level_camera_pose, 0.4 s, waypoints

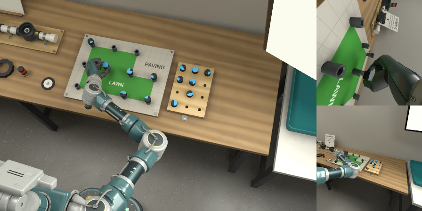R -327 1413 696, 53 57 63, -76 0 65, 13, tips 15 27 124, 15 64 125, 7 45 63, -10 42 56, -22 41 51. Base. Camera 1489, -6 94 33, 100 6 0
R418853424553557563424500565013t500500500i500500500m500500500r500500500l500500500 B500500500

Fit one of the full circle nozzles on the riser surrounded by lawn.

R418857424553557563424500564000t501513496i502487496r500499501
